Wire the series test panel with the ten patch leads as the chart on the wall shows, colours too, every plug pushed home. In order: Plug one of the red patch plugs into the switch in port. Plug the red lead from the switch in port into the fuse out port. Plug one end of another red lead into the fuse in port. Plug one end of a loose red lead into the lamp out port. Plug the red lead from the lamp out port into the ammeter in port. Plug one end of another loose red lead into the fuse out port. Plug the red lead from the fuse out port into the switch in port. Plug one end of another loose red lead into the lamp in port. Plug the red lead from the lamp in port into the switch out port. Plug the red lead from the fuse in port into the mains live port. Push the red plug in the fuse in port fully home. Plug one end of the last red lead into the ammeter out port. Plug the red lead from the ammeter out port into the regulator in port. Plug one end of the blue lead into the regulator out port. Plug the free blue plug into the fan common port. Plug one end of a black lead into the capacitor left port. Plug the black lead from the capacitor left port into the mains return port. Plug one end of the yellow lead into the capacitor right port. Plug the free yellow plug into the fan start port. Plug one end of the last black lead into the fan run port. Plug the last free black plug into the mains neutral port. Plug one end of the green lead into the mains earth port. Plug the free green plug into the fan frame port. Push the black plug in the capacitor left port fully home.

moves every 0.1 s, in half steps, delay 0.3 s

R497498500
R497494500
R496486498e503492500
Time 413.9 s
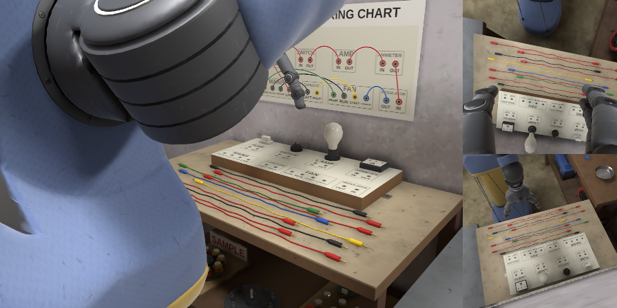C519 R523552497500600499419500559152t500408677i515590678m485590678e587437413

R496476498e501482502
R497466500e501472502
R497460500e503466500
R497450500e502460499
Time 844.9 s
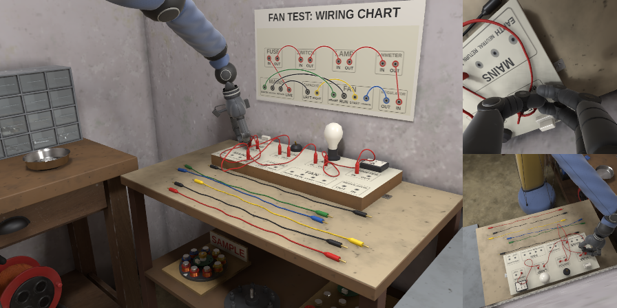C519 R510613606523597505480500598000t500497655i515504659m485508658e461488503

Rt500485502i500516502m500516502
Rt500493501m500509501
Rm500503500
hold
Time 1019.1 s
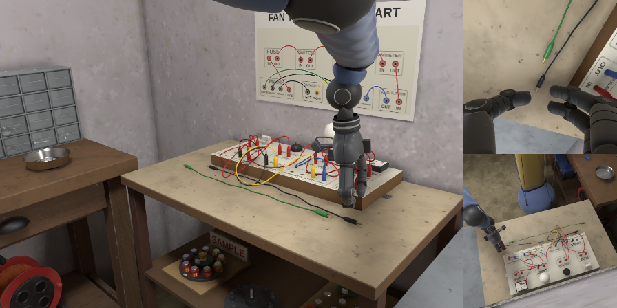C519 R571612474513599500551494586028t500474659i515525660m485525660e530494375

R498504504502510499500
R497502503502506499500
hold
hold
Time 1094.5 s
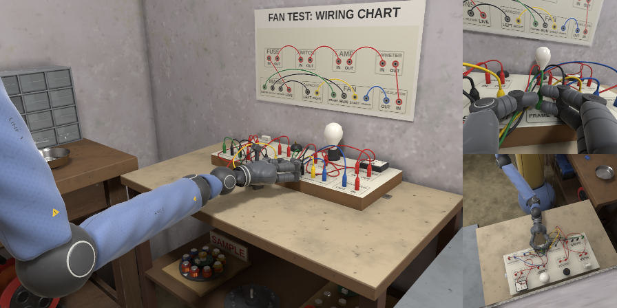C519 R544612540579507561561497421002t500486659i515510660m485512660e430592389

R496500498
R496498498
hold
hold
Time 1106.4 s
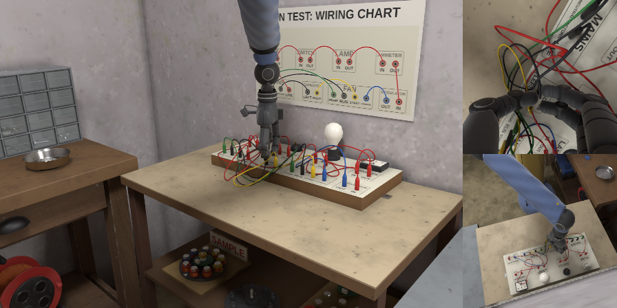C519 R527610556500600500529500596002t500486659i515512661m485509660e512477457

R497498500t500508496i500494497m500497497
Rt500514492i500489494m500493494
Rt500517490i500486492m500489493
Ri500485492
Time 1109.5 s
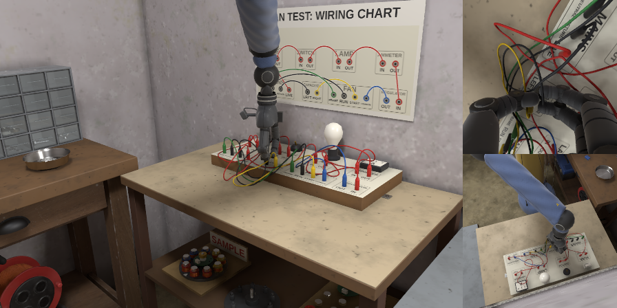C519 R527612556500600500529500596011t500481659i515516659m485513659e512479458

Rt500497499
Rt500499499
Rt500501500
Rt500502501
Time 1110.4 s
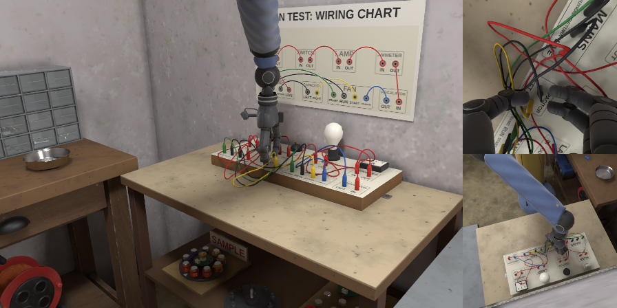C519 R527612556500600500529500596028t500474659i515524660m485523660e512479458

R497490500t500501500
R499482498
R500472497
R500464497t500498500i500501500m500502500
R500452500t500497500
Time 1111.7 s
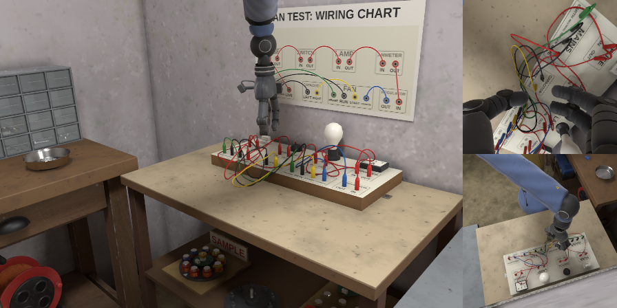C519 R525587552508600499523499597042t500467659i515531660m485531660e517462451

R436466436510488499500
R433462436510504515500
R431460440506516526500
R442464450498522525500e517500452
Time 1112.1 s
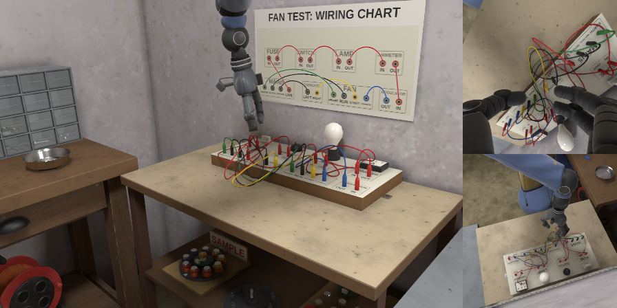C519 R515581542519598504509494599045t500466659i515533660m485533660e522456443

R454472463490522522500e502482490
R465480477489516515500e496470508
R476484484491510508500e496474508
R484490487e495480509
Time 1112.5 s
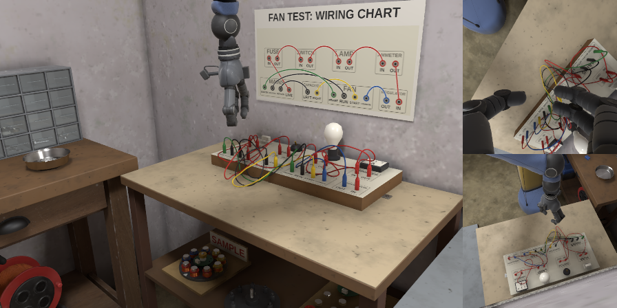C519 R501573528504600505524495597045t500466659i515533660m485533660e528453427

R491494492497502503500e498484504
R495496494e498484504
Re495482509
R496496501
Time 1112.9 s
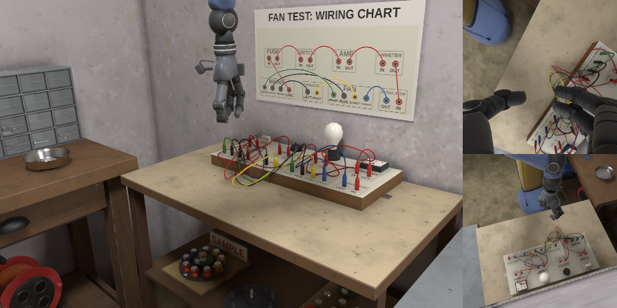C519 R498571526500600500528499596045t500466659i515533660m485533660e527447428

hold
hold
hold
hold
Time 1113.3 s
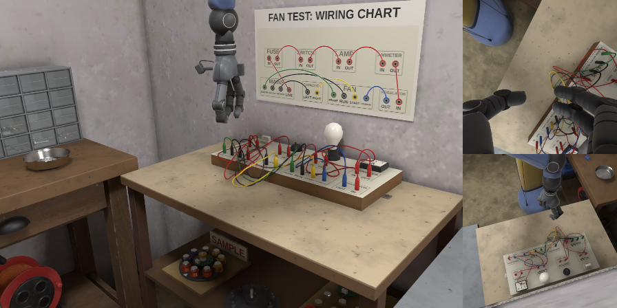C519 R497571525500600500528500596045t500466659i515533660m485533660e527444429

hold
hold
hold
hold
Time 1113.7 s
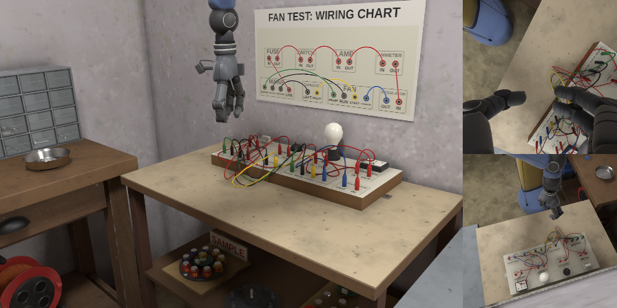C519 R498571525500600500528500596045t500466659i515533660m485533660e527444429

hold
hold
hold
hold
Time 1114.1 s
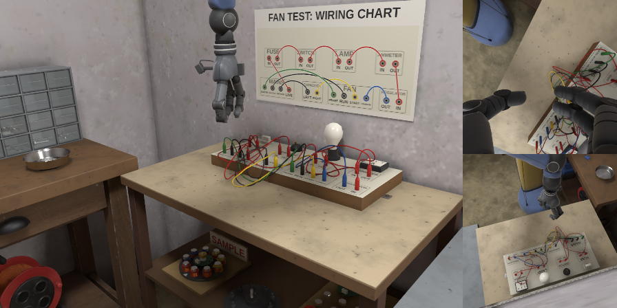C519 R498571525500600500528500596045t500466659i515533660m485533660e527444429

done
